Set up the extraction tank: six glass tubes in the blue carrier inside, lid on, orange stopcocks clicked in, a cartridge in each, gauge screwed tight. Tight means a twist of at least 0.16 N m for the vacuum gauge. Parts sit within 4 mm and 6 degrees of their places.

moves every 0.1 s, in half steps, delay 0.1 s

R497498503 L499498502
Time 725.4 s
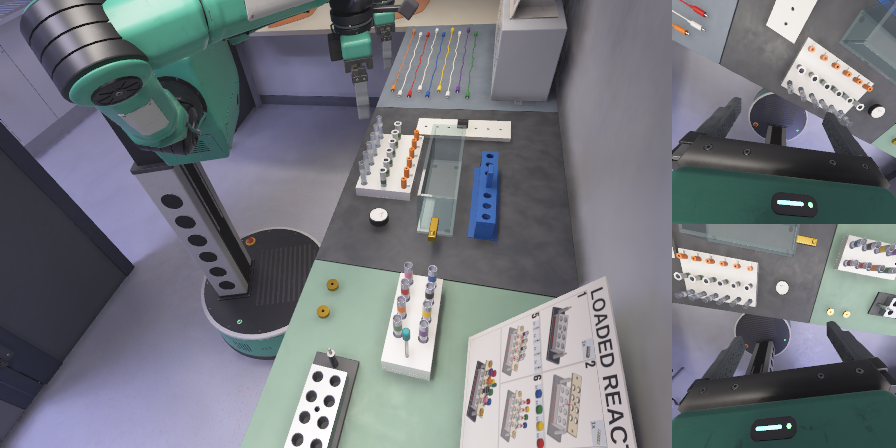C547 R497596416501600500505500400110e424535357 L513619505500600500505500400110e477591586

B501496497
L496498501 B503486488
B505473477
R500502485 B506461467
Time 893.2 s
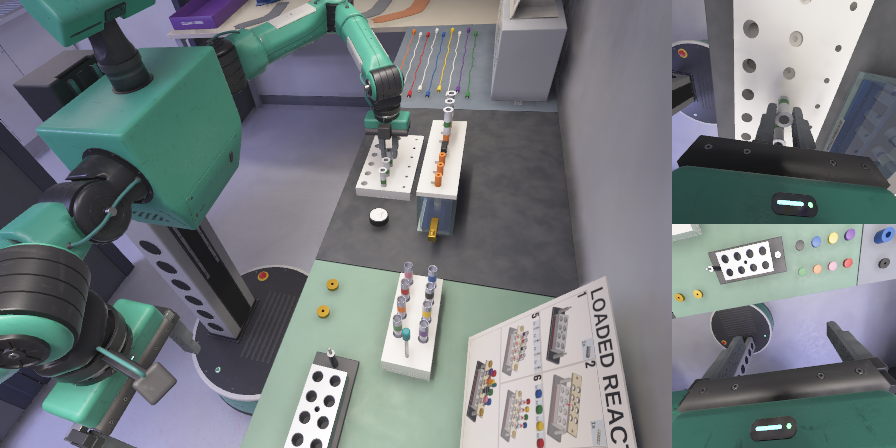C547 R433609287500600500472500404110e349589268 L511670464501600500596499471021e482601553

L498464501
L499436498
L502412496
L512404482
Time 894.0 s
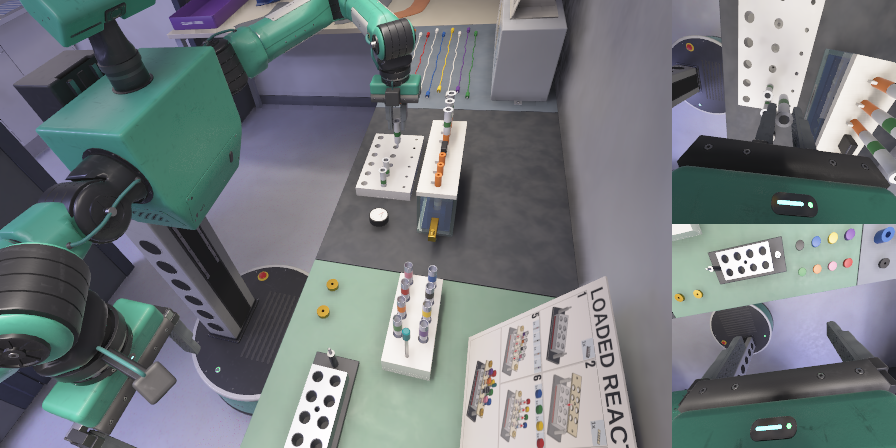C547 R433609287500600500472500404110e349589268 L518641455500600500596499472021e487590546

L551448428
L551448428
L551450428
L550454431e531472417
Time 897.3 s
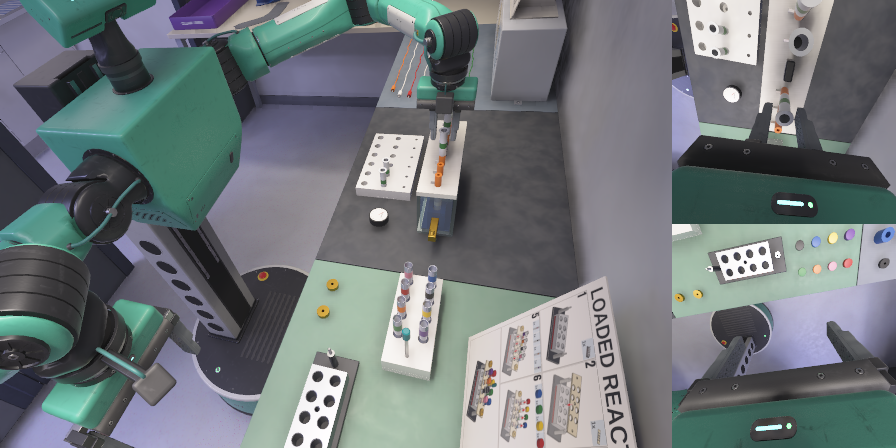C547 R433609287500600500472501404110e349589268 L539630425500600500596500471031e503583512

L489432509
L480448520
L469482530
L460524541
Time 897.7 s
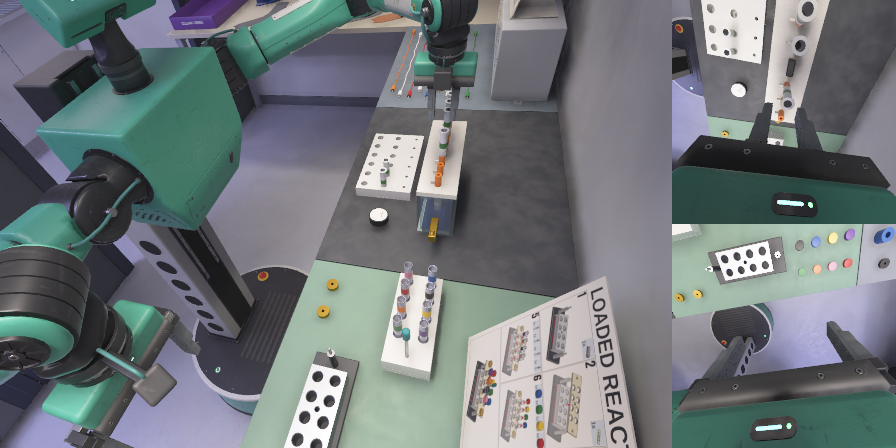C547 R433609287500600501472501404110e349589268 L537618427500600500596500471031e502578513

L453554548
L449568550e480526561
L448570549
L450570547
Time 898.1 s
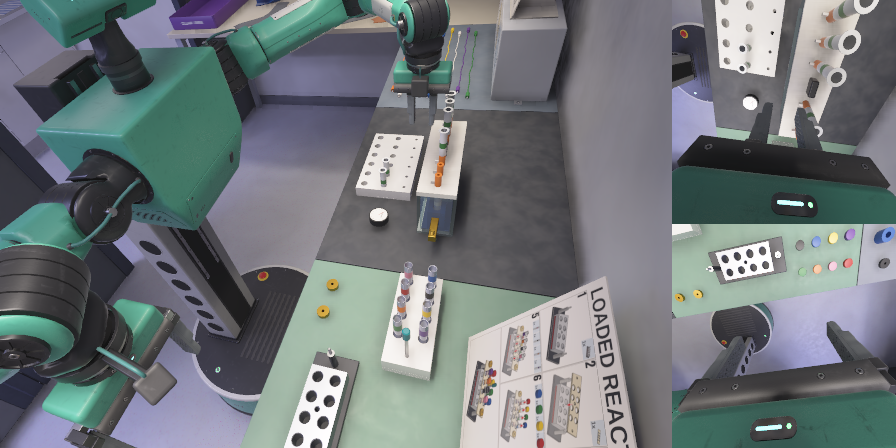C547 R433609287500600500472501404110e349589268 L527628436500600500596500471031e498582525

L450572547
L450572547
L450572547
L455572541
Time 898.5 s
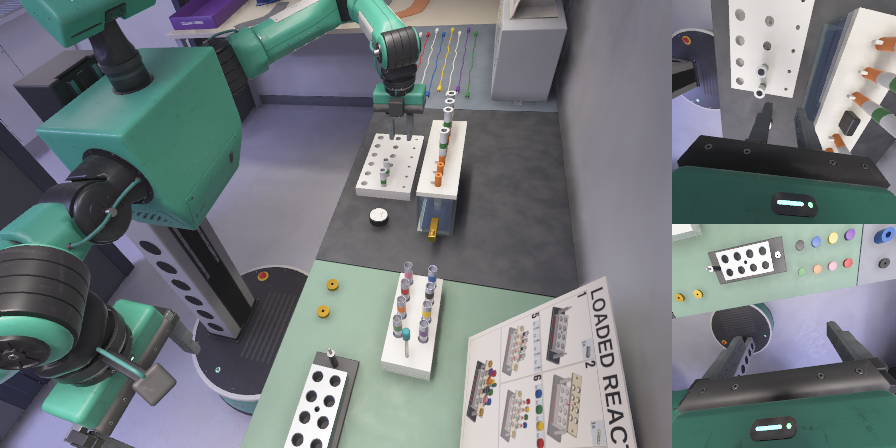C547 R433609287500600501472501404110e349589268 L516644447500600500596500471031e493590538

L463570534
L475556524
L489538512e493510512
L495518503
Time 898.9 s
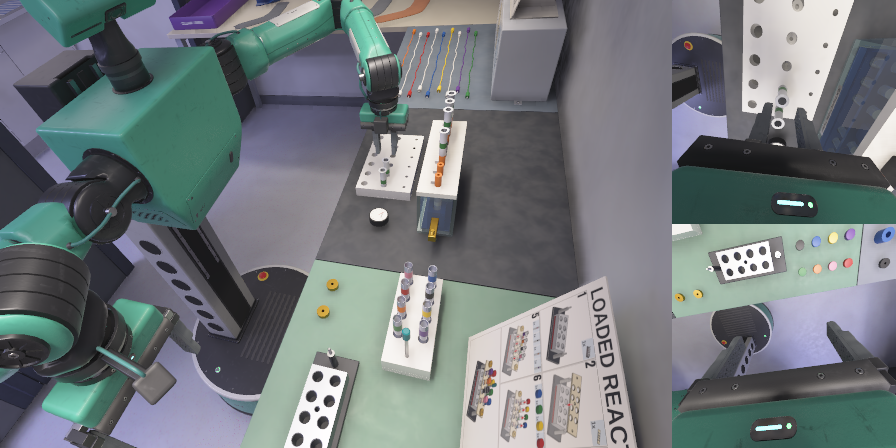C547 R433609287500600500472501404110e349589268 L508659454500600500596500471031e488597545

L498504501
hold
hold
L499508503499498498500
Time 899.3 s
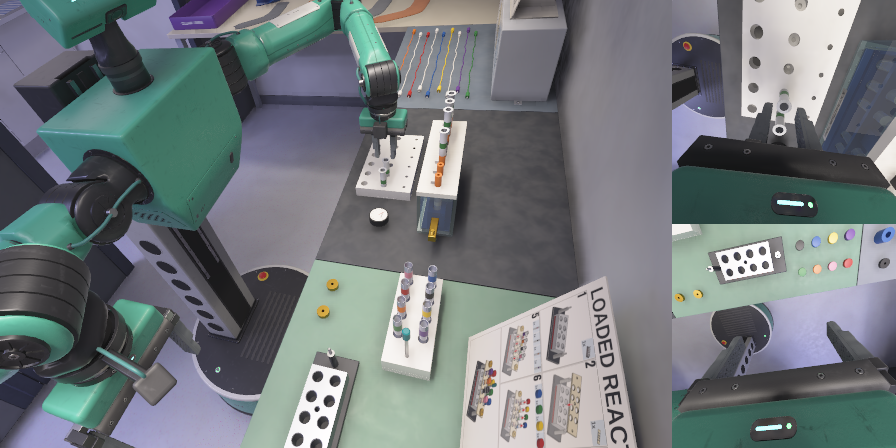C547 R433609287500600500472501404110e349589268 L508662454500600500596500471031e488597545

L499520503
L498528501
L498530501
L499526503
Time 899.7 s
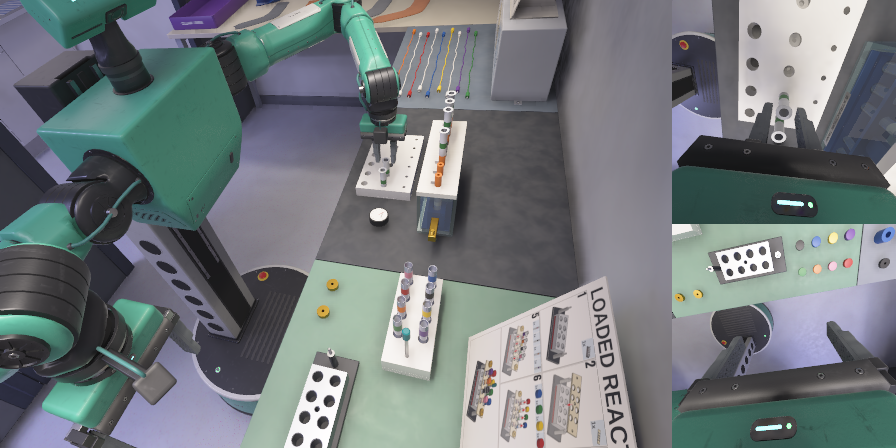C547 R433609287500600500472501404110e349589268 L508667454500600499596499472031e488599545

L498518501
L498508501
hold
hold
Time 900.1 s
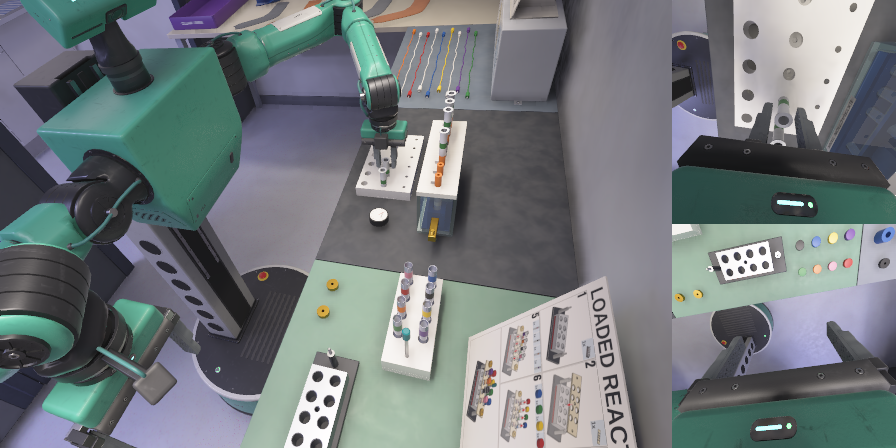C547 R433609287500600500472500404110e349589268 L508671455500600500596499472031e488601545

L498498501500500500469
hold
hold
hold
